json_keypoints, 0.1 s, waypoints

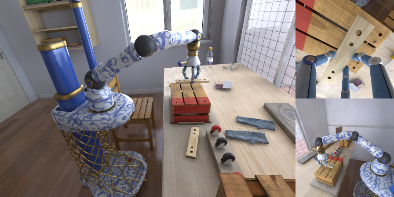R 543 294 953, -1 -1 -100, -22 98 -1, 43, tips 0 -35 147, 22 16 145, -21 16 145. Base. Camera 620 -635 1333, -34 81 -48, 94 33 -10
{"arm": {"points": [543.8, 295.7, 1073.0, 549.6, 263.7, 953.3, 535.7, 325.0, 952.7], "thumb": [0.0, -35.4, 146.7], "index": [21.6, 15.7, 145.2], "middle": [-20.9, 15.7, 144.9]}, "base": [0.0, 0.0, 0.000]}

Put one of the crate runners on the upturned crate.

{"arm": {"points": [543.2, 303.5, 1069.1, 548.6, 278.9, 949.3, 537.5, 326.1, 948.9], "thumb": [0.0, -24.7, 143.6], "index": [17.6, 9.8, 143.1], "middle": [-16.9, 9.7, 142.9]}, "base": [0.1, -0.7, -0.001]}
